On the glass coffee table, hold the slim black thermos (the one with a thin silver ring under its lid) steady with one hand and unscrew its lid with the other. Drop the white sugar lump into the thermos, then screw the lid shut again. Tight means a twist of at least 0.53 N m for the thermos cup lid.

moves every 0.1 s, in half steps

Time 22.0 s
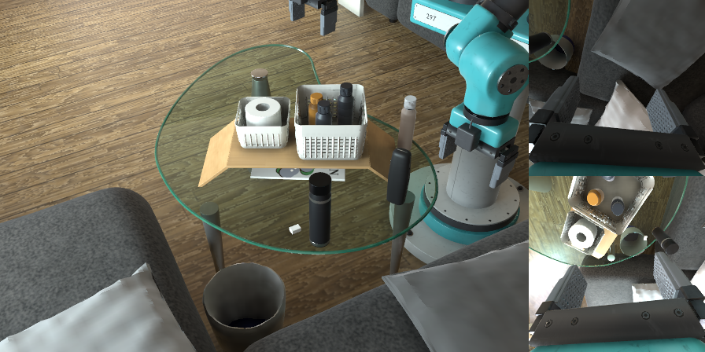C541 R521642543500600501561501421094 L583659429500600500562500421094

hold
R500506490500508500500 L491514495499504504500
R501516471500520500500 L476534492496512511500
R500526451500534500500 L458560489491520518500
R500534439500544500500 L445574489490524524500
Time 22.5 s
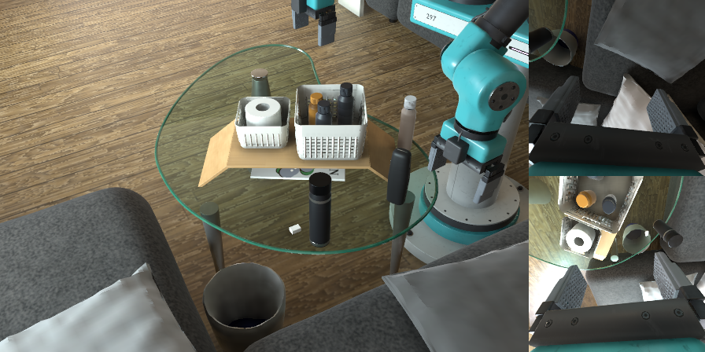C541 R521646535500600501545501411094 L577669427491599496553502415094

R500540431500550500500 L438586492491528528500
R500544427498554500500 L435590497489532532500
R500544427498554500500 L434588507490534534500
R499546425498554500500 L434588517490536536500
R500548429500554500500 L436584527492536538500
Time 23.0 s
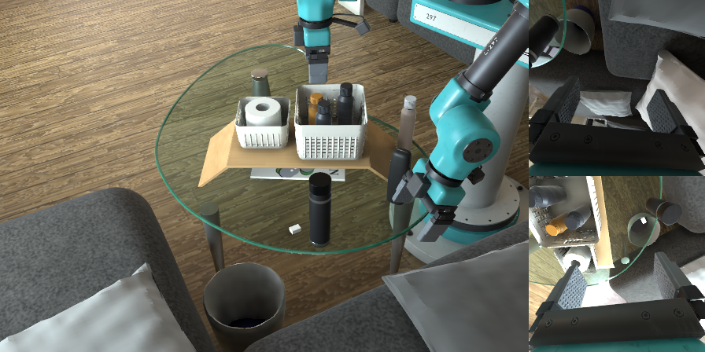C541 R521658515500600500497500400094 L559692429460592495523505403094

R500548431500554500500 L439580537495534539500
R500550431498554500500 L445576548497534541500
R499552433498554500500 L449572557497534541500
R499556435498554500500 L457566566499532543500
R499558435500556500500 L462560573502532544500
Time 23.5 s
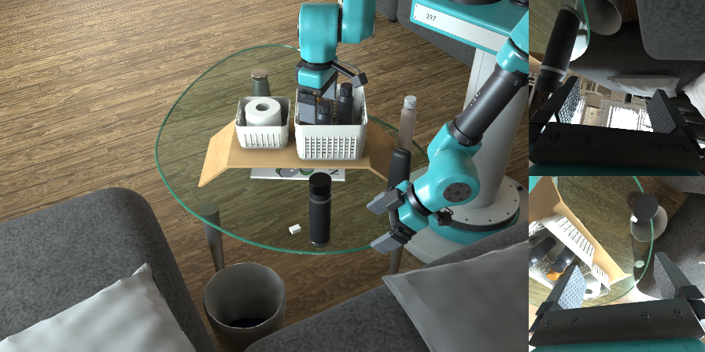C541 R521672497500600500448500415094 L546711443430571510491505401094

R500558439500554500500 L471550578504530546500
R500562441498554500500 L478544585506528546500
R501564445498552500500 L487538588508524545500
R500562453500548500500 L496530584508522545500
R500554462500542500500 L501522575509518539500
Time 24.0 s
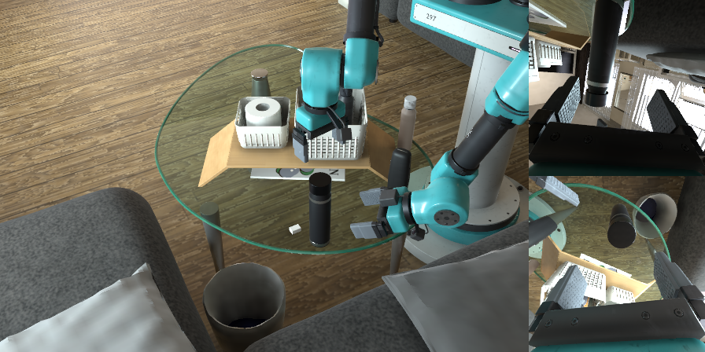C541 R521689483500600500414500448094 L541722465413537532466501406094

R499542472498532500500 L504514558507512531500
R499524484498520500500 L504506534505506519500
L502504514
L500500502500502502500
hold
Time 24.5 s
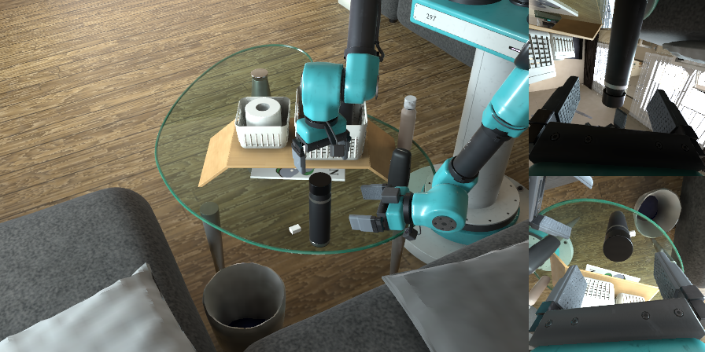C541 R521693480500600500409500459094 L542723471411526536462500407094

R500500500500500500480 L500500500500500500480
R500510500 L489506504
R500524498 L469514511
R500540498 L448522519
R500552498 L433526522
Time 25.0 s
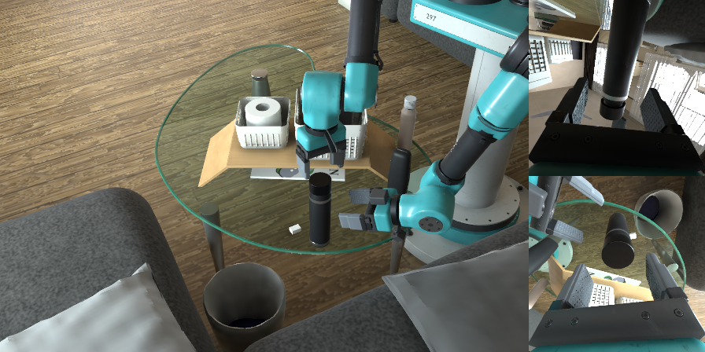C541 R521699479500600500409500460074 L533726474411526536462500407074

R498556498 L427526527
R500552498 L431524526
R500544500 L443518524
R500532500 L456514518
R500520500 L473508511
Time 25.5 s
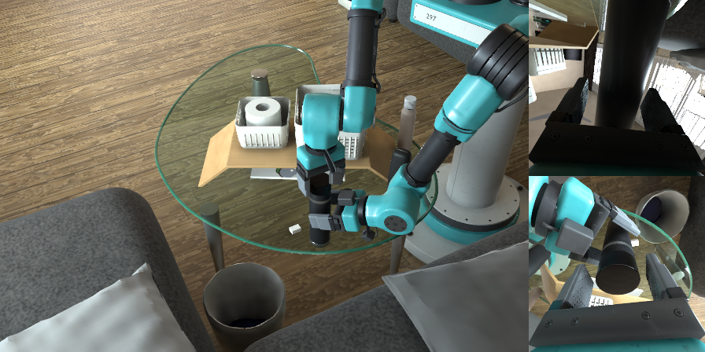C541 R521711479500600500409500460074 L518732480411526536462500407074

hold
L498500500
R500500500
R500500500500500500460 L500500500500500500460
R500500500500500500460 L500500500500500500460
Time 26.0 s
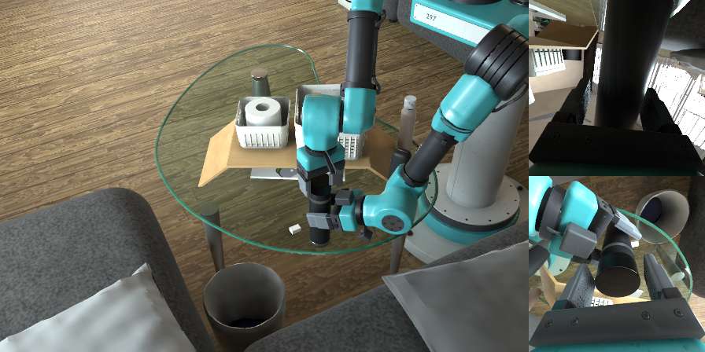C541 R521711479500600500409500460064 L517732480410526536462500407064

R500500500500500500460 L500500500500500500460
R500500500500500500460 L500500500500500500460
R500500500500500500460 L500500500500500500460
R500500500500500500490 L502500500500500500490
R500500500500500500490 L502500500500500500490
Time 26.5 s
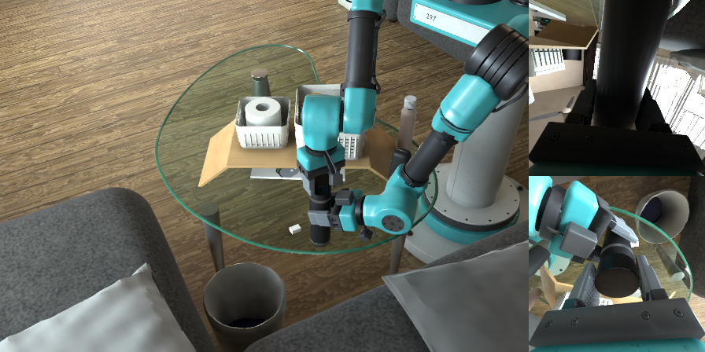C541 R521711479500600500409500460050 L517732480410526536462500407052

R500500500500492500490 L500500500500500500490
R500500500500476500500
R500500500500454500500
R500500502500432502500
R500500502500414502500
